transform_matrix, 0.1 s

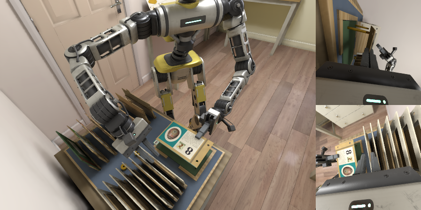R 551 -321 162, 39 45 -80, 53 -82 -21, 15. L 484 -122 76, 55 -84 0, 0 0 100, 1. Base. Camera 804 -340 642, -69 14 -71, 28 96 -7
right matrix: 0.751 0.534 0.389 0.551 0.348 -0.820 0.455 -0.321 0.562 -0.206 -0.801 0.162; gripper: 0.015
left matrix: 0.838 -0.001 0.546 0.484 0.546 0.005 -0.838 -0.122 -0.002 1.000 0.004 0.076; gripper: 0.001
base: 0.000 0.000 0.000

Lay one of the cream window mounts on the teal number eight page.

right matrix: 0.751 0.534 0.389 0.552 0.347 -0.820 0.455 -0.318 0.562 -0.207 -0.801 0.158
left matrix: 0.838 -0.001 0.546 0.485 0.546 0.005 -0.838 -0.122 -0.002 1.000 0.004 0.075; gripper: 0.000
